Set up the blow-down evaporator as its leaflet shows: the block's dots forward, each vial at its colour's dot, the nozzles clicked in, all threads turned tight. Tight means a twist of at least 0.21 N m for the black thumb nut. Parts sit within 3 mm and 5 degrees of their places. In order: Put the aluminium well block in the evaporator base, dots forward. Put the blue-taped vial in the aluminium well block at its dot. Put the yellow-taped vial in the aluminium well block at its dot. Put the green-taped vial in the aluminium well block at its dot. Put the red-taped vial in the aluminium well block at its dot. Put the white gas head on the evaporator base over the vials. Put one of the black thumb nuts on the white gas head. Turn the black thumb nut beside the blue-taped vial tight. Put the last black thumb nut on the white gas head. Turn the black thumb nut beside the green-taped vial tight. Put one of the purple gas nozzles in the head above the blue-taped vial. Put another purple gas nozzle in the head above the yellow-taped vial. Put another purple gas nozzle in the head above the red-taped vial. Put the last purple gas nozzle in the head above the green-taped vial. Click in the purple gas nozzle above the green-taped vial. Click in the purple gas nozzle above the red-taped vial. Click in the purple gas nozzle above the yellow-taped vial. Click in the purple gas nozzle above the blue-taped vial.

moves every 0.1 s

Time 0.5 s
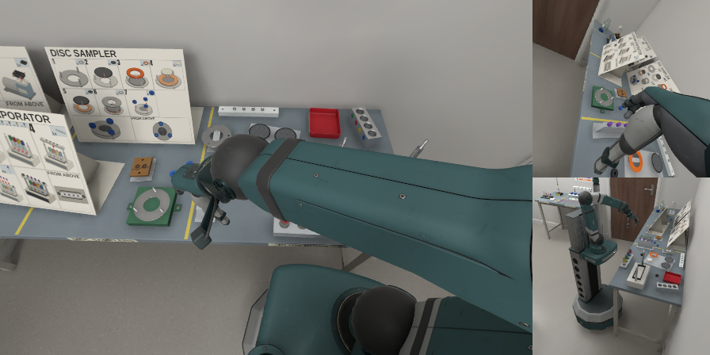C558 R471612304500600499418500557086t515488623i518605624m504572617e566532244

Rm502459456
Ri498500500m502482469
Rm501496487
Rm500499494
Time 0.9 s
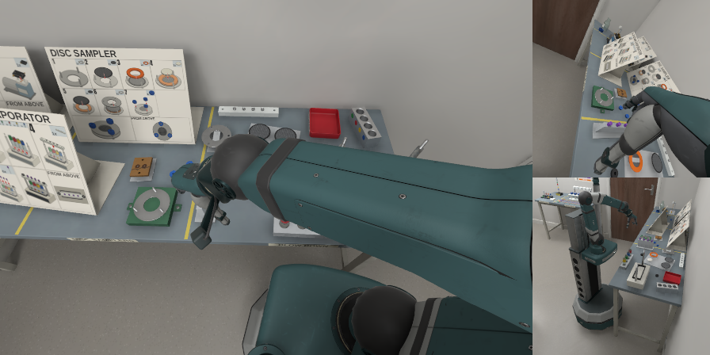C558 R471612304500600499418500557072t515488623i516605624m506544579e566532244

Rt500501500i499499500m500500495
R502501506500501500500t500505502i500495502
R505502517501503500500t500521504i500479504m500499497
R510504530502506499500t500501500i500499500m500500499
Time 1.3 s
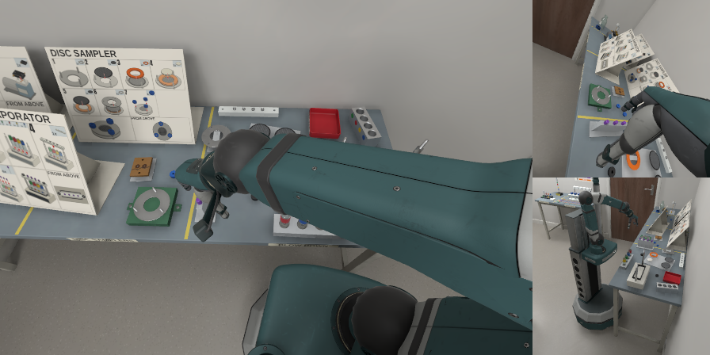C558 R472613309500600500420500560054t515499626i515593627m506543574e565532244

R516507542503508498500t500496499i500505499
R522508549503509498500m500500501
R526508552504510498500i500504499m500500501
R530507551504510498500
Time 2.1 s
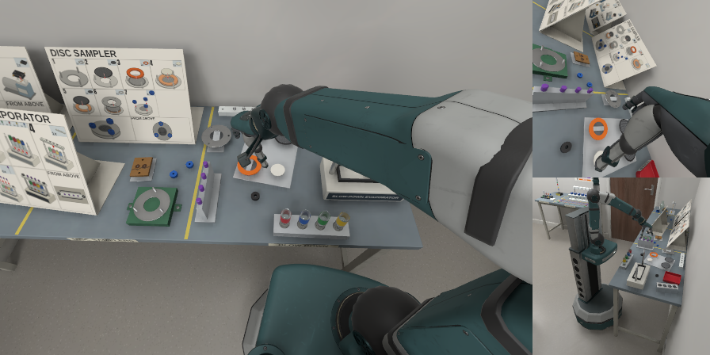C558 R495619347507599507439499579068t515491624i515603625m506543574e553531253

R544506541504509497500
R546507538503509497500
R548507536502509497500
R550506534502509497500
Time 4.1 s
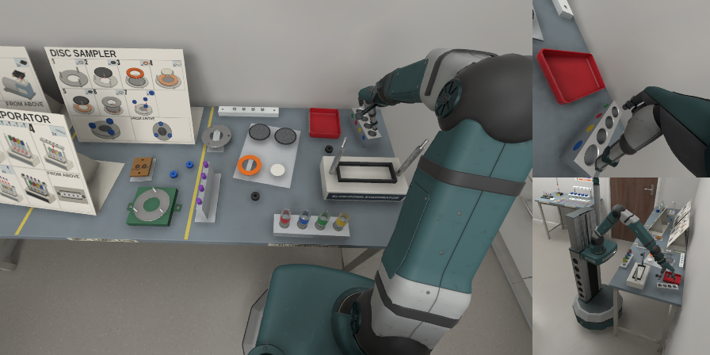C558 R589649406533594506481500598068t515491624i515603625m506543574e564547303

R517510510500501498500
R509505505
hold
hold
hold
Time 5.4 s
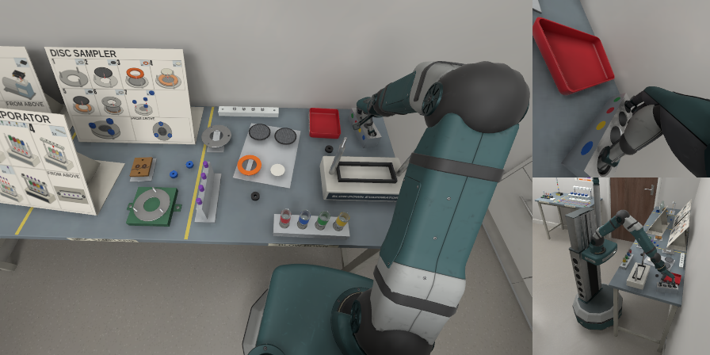C558 R591662408534594506481500598068t515491624i515603625m506543574e566555311

R500503500
hold
Rt500506501i500493501
hold
Rt500506500i500494500
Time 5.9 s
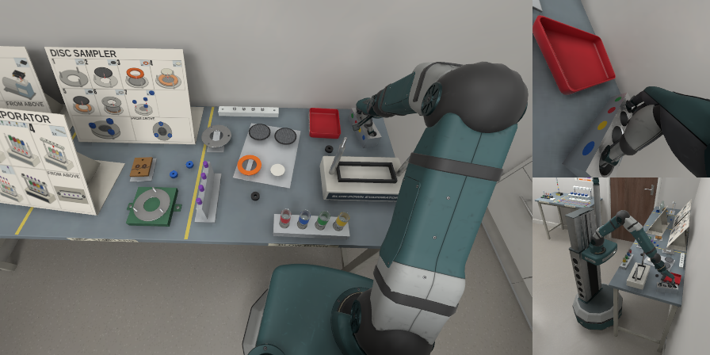C558 R591662408534594506481500598059t515496625i515596626m506543574e567555311

R500500500500500500500t500504500i500496500
Rt500503500i500496500
Rt500504500i500495500
Rt500504500i500495500
Ri500501500
Rt500505501i500493501
Rt500518500i501479500m500500497
Rt501531498i502466497
Rt502535497i503463496m500500497
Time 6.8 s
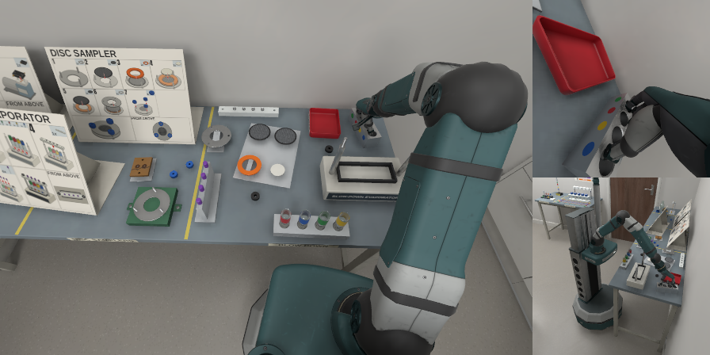C558 R591662408534594506481500598049t515503625i515590625m506543572e567555311

Rt502535496i503463495m500500497
Rm500500497
Rm500500497
Rm500500497
hold
R501498499m500500497
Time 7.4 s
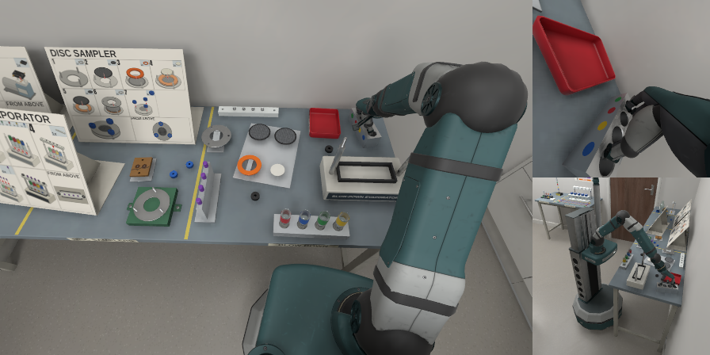C558 R591662409533594506481500598049t515503625i515590625m506544567e566555311

R501491499
R499481499m500500497
R491469496501499500500
R481460490500497500500
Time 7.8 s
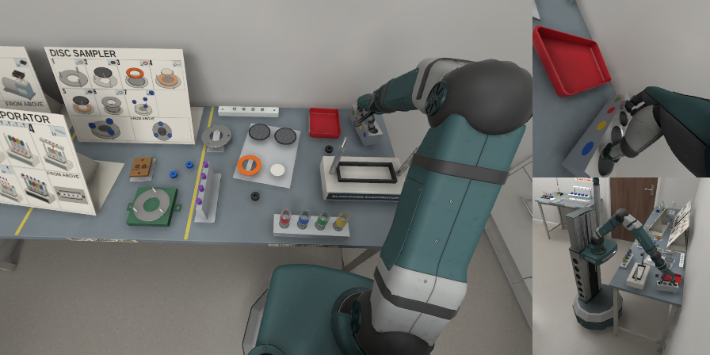C559 R589656407533594507480500598049t516503625i516590626m506544564e565552308

R469461482500495500500m500501499
R461466476500494500500
R459470473500493500500
R459469472500493500500
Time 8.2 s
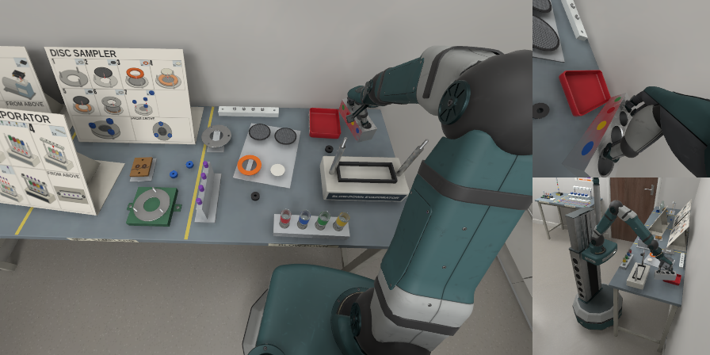C558 R575642398533594510472500596049t517503625i516590626m506544563e559542294

R458470472500493500500
R456471473500492500500
R454473475499491500500
R451474478499490500500
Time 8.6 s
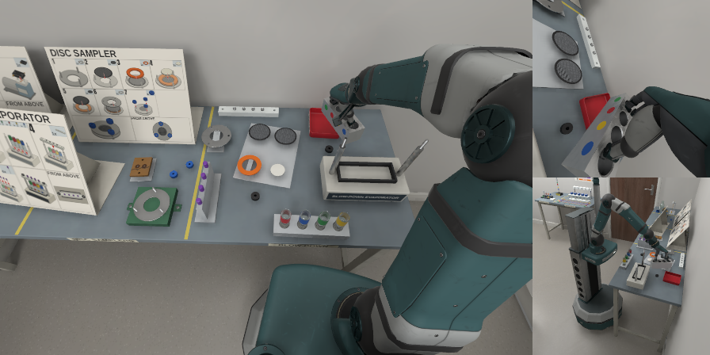C558 R557631387532594514461500592049t517503625i516590626m506545563e553535279

R449476480499490501500
R447478483500489501500
R446481484500488500500
R445482484500488500500
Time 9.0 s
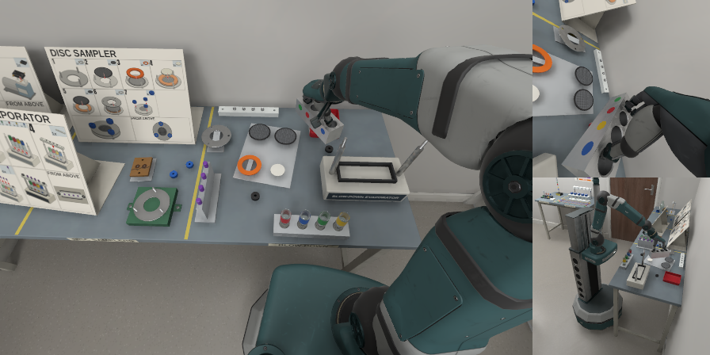C558 R537623380529594518447500585049t517503625i516590626m506545563e550532270

R445482482500488500500
R446482480500488500500
R447481477500487500500
R447481475500487501500
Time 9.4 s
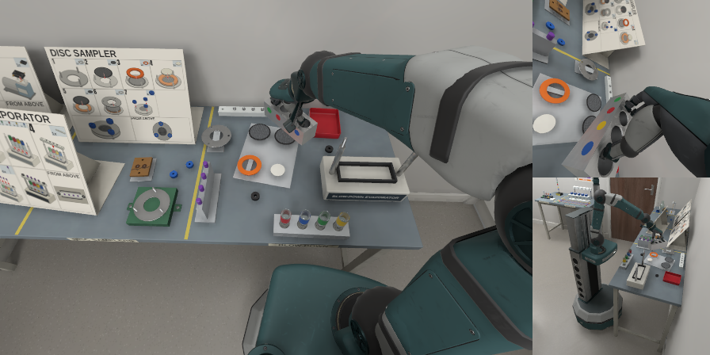C558 R515616372526594523432500574049t517503625i516590626m506545563e549531263

R449481473500488501500
R450482471500488501500
R452482468500487500500
R453481466500487500500
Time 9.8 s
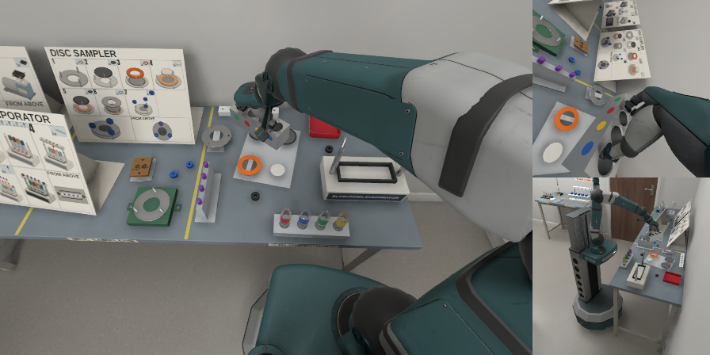C558 R496610360521594527420500560049t517503625i516590626m506545563e550531258

R455481463500487501500
R457481461500487501500
R459481459500487500500
R460480458499487500500
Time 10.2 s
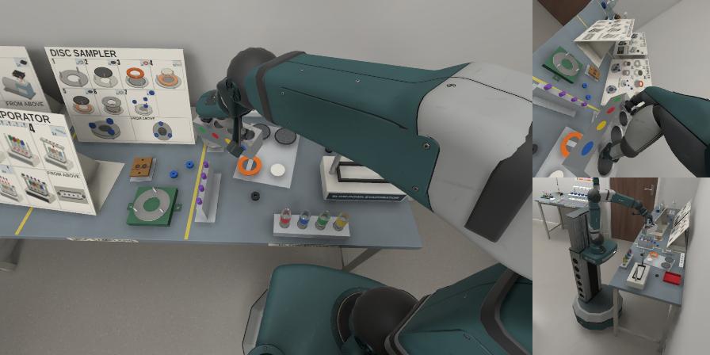C558 R479603345515594531410500544049t517503625i516590626m506545563e553531253

R462481456499487500500
R465480454500486501500
R468480452500486501500
R470481451500487501500
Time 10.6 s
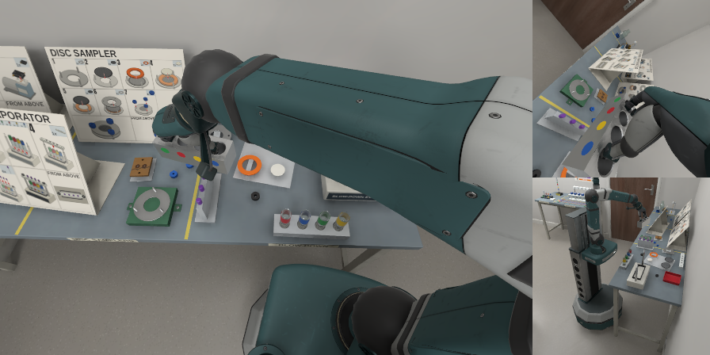C558 R465595327509594533403500526049t517503625i516590626m506545563e556531250

R475483455499488501500
R480485461499490500500
R486488473500493500500
R491492483500496500500
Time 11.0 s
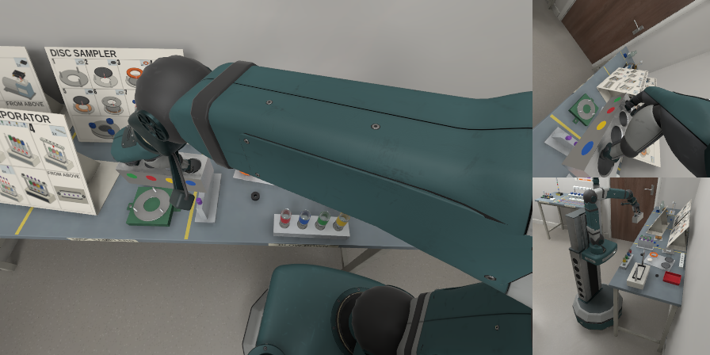C558 R457590312504594534401500512049t517503625i516590626m506545563e559531249

hold
R498497496
R500497498500500500500t499535496
hold
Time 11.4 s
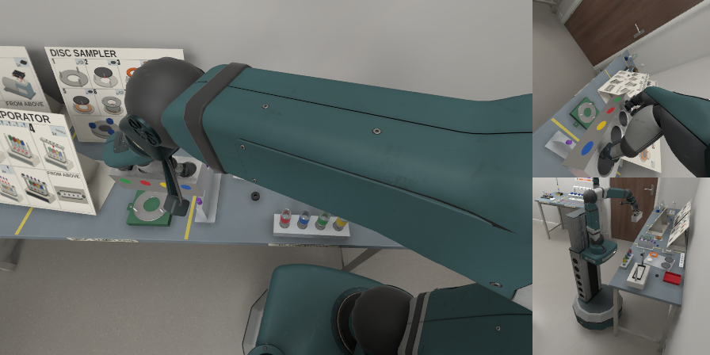C558 R456590310504594533401500510049t517503625i516590626m506545563e560531249

hold
B500500497
B499500493
B499500487
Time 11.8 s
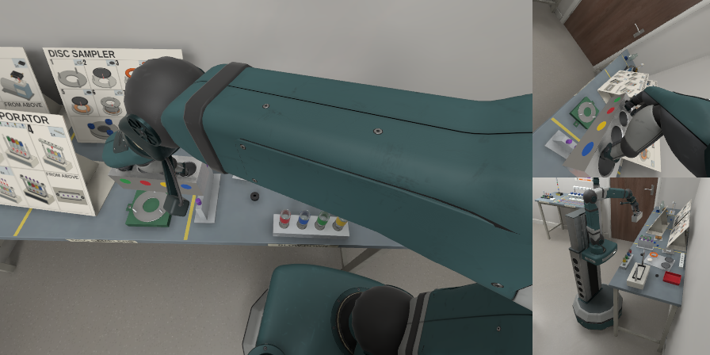C558 R456590310504594533401500510049t516504625i516590626m506545563e560531249

B499500481
R500498500 B498500475
B498500470
B497500466
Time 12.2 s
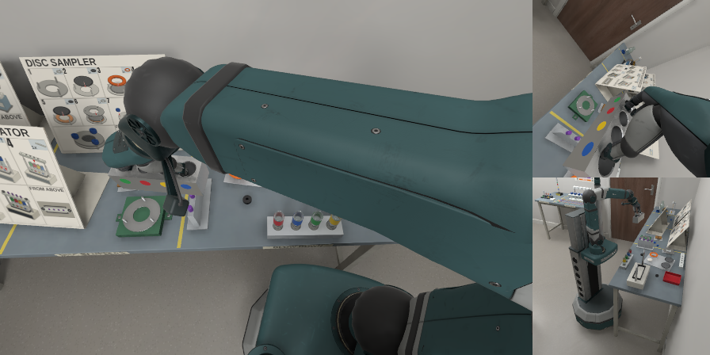C558 R456590310504594533401500510049t516504625i516590626m506545563e560531249

R501497500 B497500461
B497500456
B497500451
B496500446
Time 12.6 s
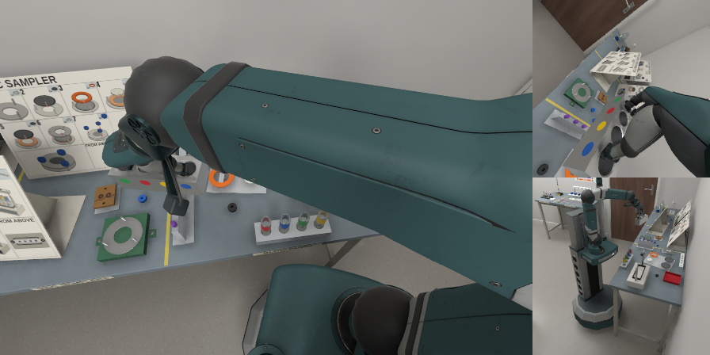C558 R456590310504594533401500510049t516504625i516590626m506545563e560531249

R501498500 B495500442
B495500438
B495500434
B495500431
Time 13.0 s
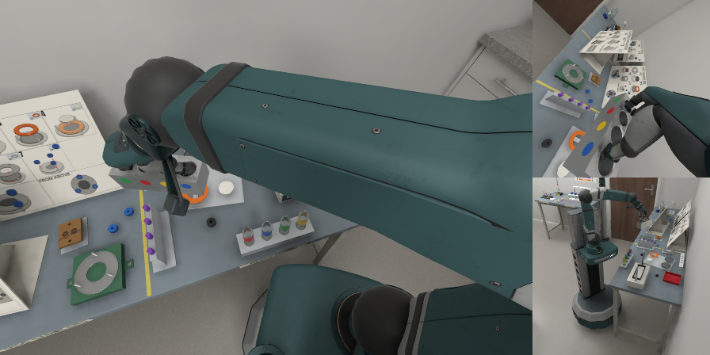C558 R456590310504594534401500510049t516504625i516590626m506545563e560531249

Rt501535496 B494500427
B494500424
R501497500 B494500421
B494500419
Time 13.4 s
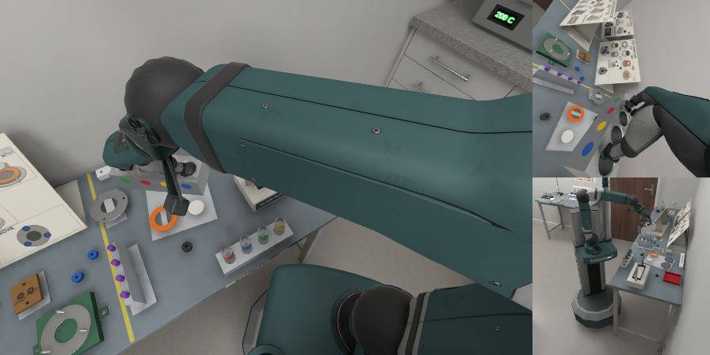C558 R456590311504594534401500510049t516504625i516590626m506545563e560531249

B494501417
B493501415
B493501413
B493501412
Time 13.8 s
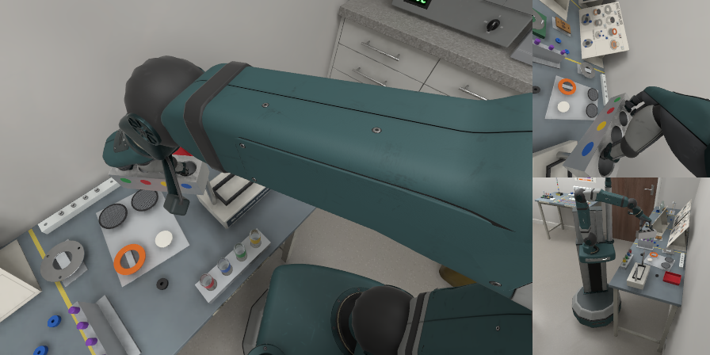C558 R456590311504594534401500510049t516504625i516590626m506545563e560531249

B494501411
B493501411
B493501411
B493501411
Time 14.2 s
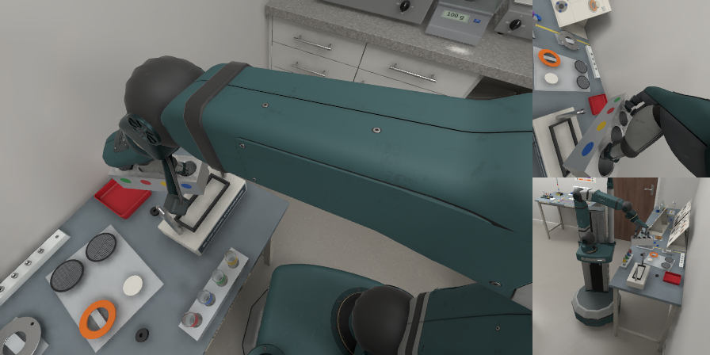C558 R456590311504594534401500510049t516504625i516590626m506545563e560531249

B494501412
B494501413
B493501414
B493501415
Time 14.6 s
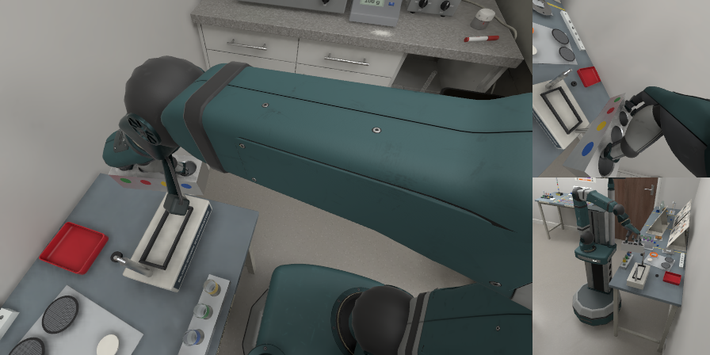C558 R456590311504594534401500510049t516504625i516590626m506545563e560531249

B494501417
B494501420
B494501422
Rt502535496 B494501425
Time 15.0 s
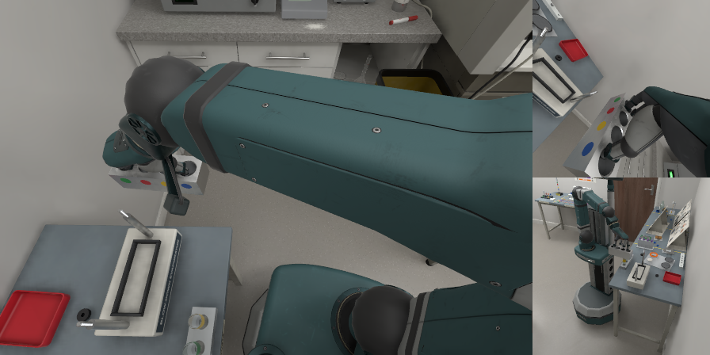C558 R456590311504594534401500510049t516504625i516590626m506545563e560531249

B495501428
R501498500 B495501432
B496501435
B496501439
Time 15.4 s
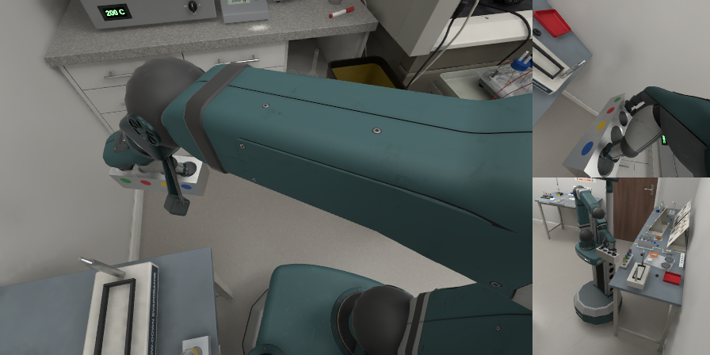C558 R456590311504594534401500510049t517503625i516590626m506545563e560531249

B496501443
B496501448
B496501452
B497501457
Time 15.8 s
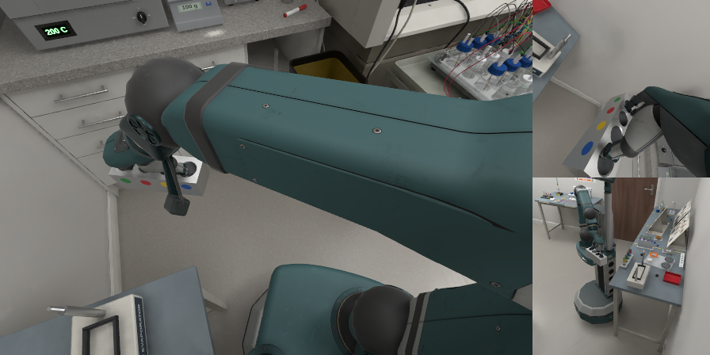C558 R456590310504594534401500510049t517503625i516590626m506545563e560531249

B498501461
R500497499 B498501466
B498501471
B498501477
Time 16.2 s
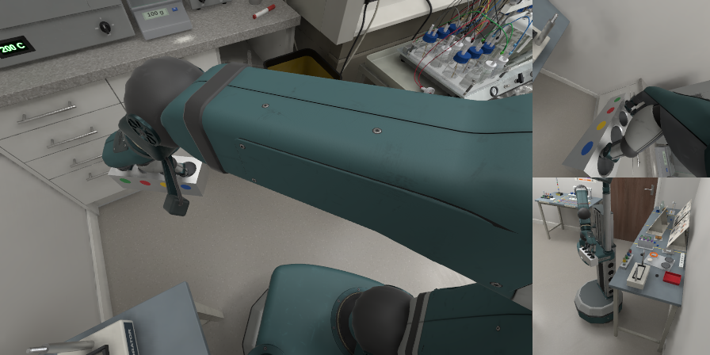C558 R456590310504594533401500510049t517503625i516590626m506545563e560531249

B499501483
B499501488
R500498499 B500501493
hold
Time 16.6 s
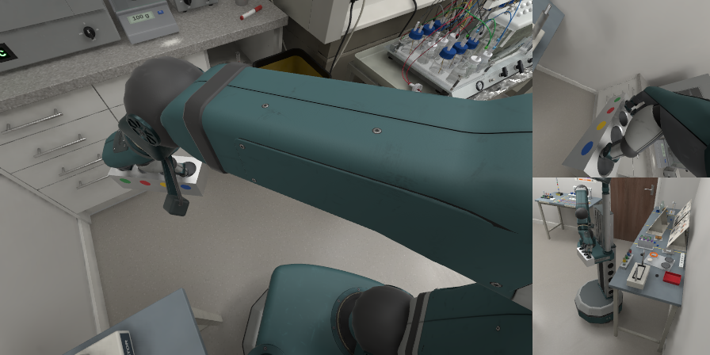C558 R456590310504594533401500510049t517503625i516590626m506545563e560531249

hold
hold
hold
B501500501
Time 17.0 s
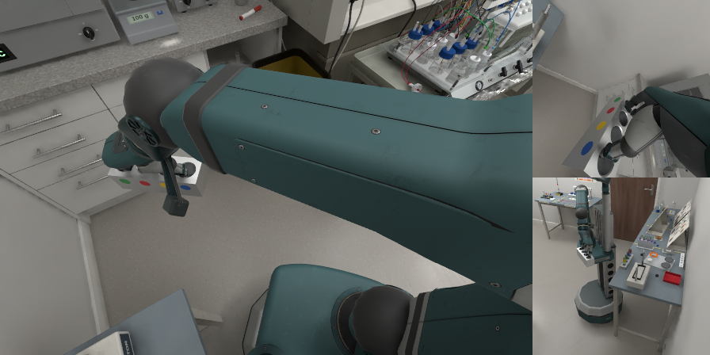C558 R456590310504594533401500510049t517503625i516590626m506545563e560531249

B504500504
B508500510
B513500515
B518500519
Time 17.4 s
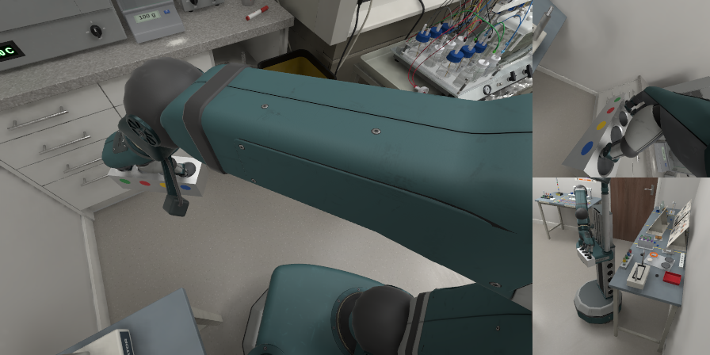C558 R456590310504594534401500510049t517503625i516590626m506545563e560531249

B523500523
R500498500500500500500 B527500528
R500498499 B531501533
B535501539
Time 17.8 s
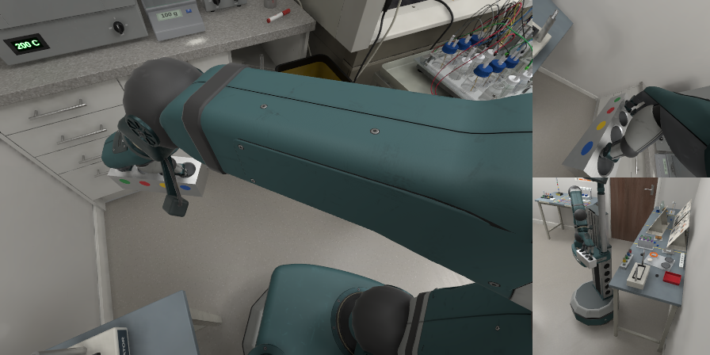C558 R456590310504594533400500510049t517503625i516590626m506545563e559531249

B539501544
B543501549
B547502555
B551502560
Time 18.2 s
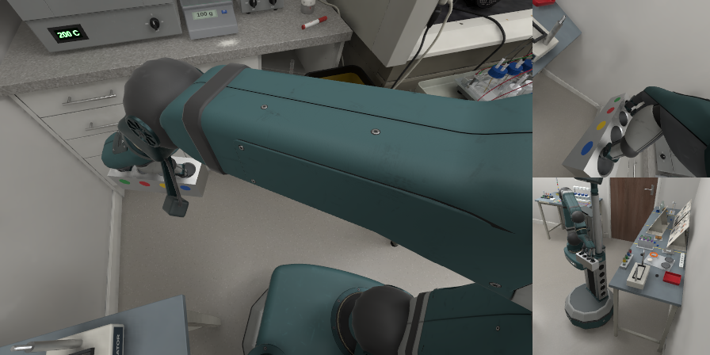C558 R456590310504594533400500510049t517503625i516590626m506545563e559531249

R500497499 B554503564
B557503569
B560504573
Rt500535496 B562504575
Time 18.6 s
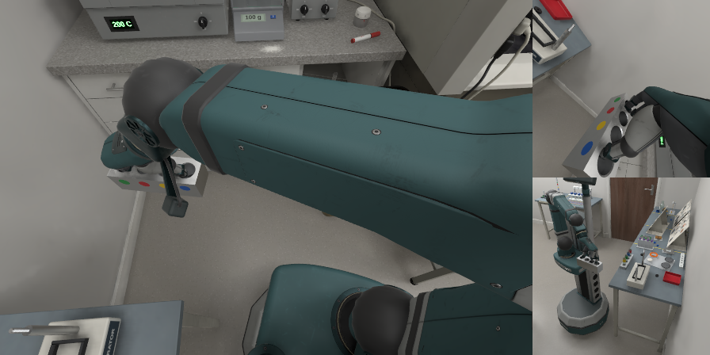C558 R456590310504594533400500510049t517503625i516590626m506545563e560531249

R500498500 B565504578
B567505580
B569505584
B570506585
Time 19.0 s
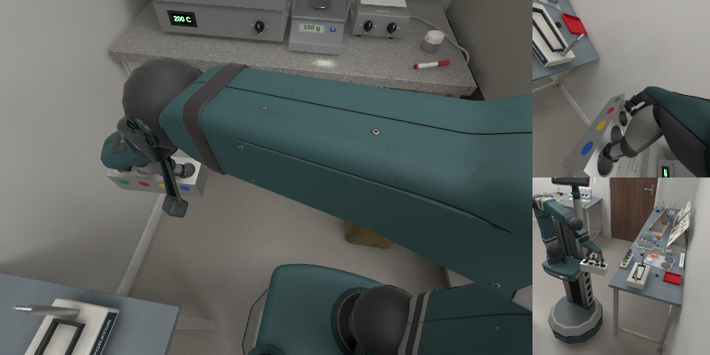C558 R456590310504594533400500510049t517503625i516590626m506545563e559531249

B571506586
B572506587
B572506586
B572507587
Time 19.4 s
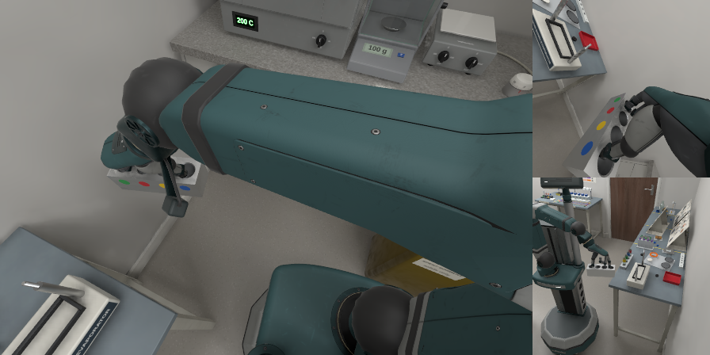C558 R456590310504594533400500510049t517503625i516590626m506545563e559531249

B573507587
B573507585
B572506583
B570506582
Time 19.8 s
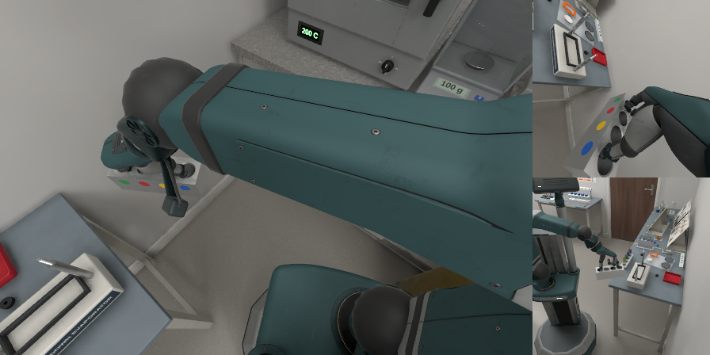C558 R456590310504594533400500510049t517503625i516590626m506545563e559531249

B569506581
B568506580
B566505576
B564505572
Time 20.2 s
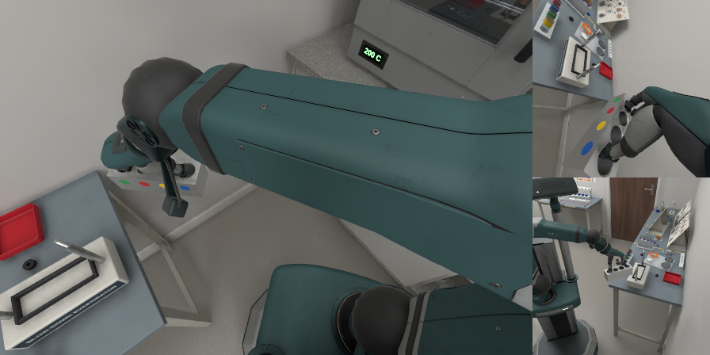C558 R456590310504594533400500510049t517503625i516590626m506545563e559531249

B561505570
B558504567
B555504562
Rt499535496 B553503558
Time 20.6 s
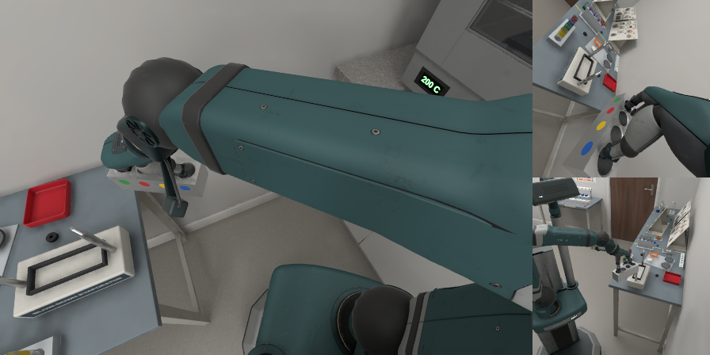C558 R456590310504594533400500510049t517503625i516590626m506545563e559531249

B549503555
B546503550
B542502546
B538502539
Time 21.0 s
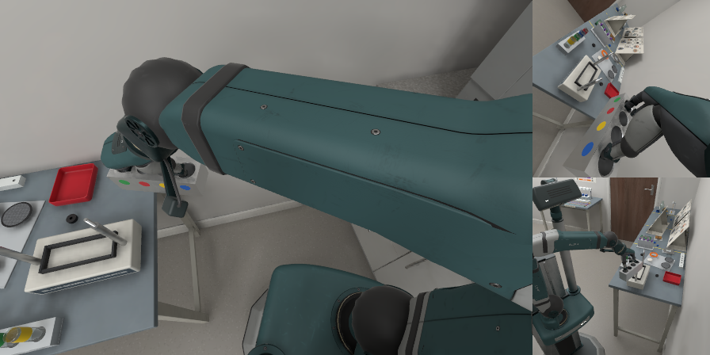C558 R456590310504594533400500510049t516503625i516590626m506545563e560531249

R501498500 B533501535
B529501530
B525501525
B520501521
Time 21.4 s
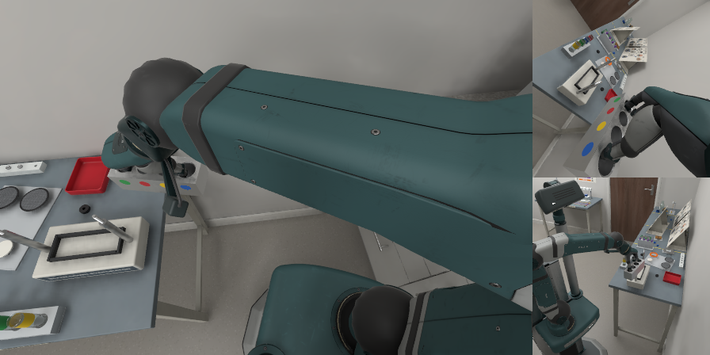C558 R456590310504594533400500510049t515504625i516590626m506545563e560531249

B516500515
R501497500 B511500511
R501497500 B507500507
hold
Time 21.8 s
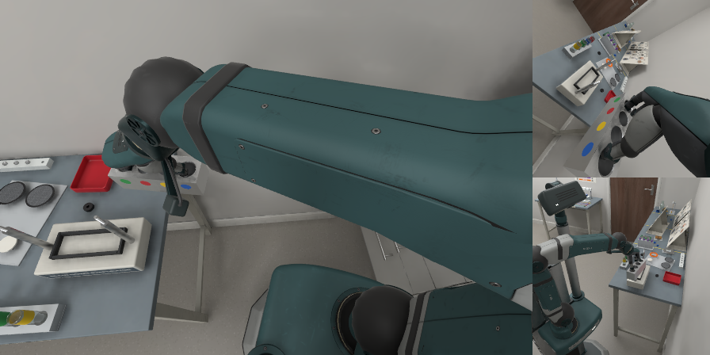C559 R456590310504594533401500510049t515504625i516590626m506545563e559531249

hold
hold
hold
hold
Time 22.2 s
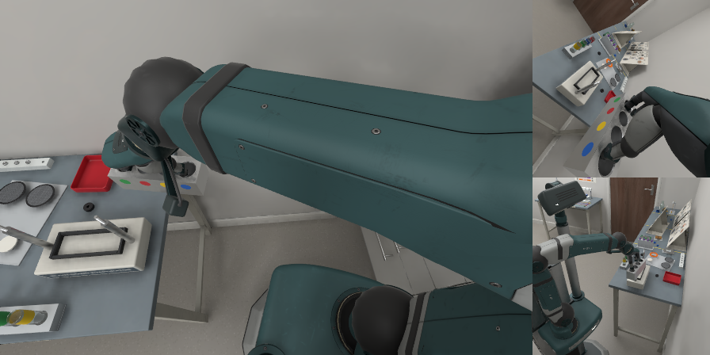C558 R456590310504594533401500510049t515504625i516590626m506545563e560531249

hold
hold
hold
R490498497500499500500
